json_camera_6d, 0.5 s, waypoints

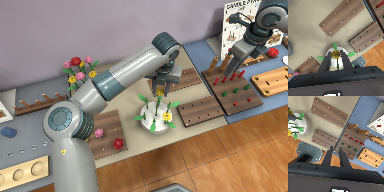R 342 -97 668, 2 48 88, 82 -51 26, 26. L 70 -17 726, 3 48 87, 97 19 -13, 38. Base. Camera 793, -2 -48 -88
{"right": {"position": [0.342, -0.097, 0.668], "rotation": [-0.576, -0.714, 0.399, 0.818, -0.514, 0.260], "gripper": 0.026}, "left": {"position": [0.070, -0.017, 0.726], "rotation": [0.230, -0.854, 0.467, 0.973, 0.189, -0.133], "gripper": 0.038}, "base": [0.000, 0.000, 0.000]}

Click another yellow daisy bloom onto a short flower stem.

{"right": {"position": [0.342, -0.097, 0.668], "rotation": [-0.575, -0.714, 0.399, 0.818, -0.514, 0.259], "gripper": 0.026}, "left": {"position": [0.069, -0.010, 0.729], "rotation": [0.229, -0.854, 0.466, 0.973, 0.188, -0.134], "gripper": 0.030}, "base": [0.000, 0.000, 0.000]}
